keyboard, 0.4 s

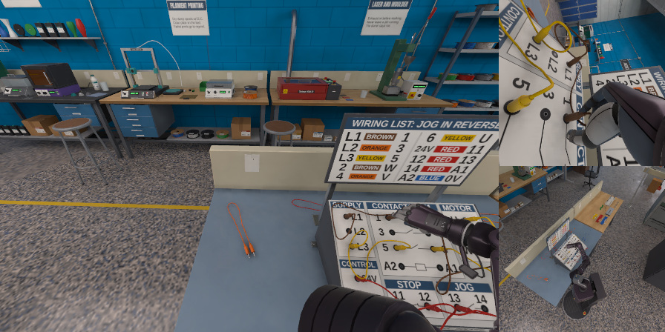R 465 460 371, 10 71 69, -84 -31 44, 16, tips 13 20 105, 12 60 105, 5 36 62, -9 34 56, -18 33 50. Base. Head -43 35. Camera 670, 0 57 82, 100 0 0

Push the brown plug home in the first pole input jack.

> r8 s3 x1 index 0 -1 0
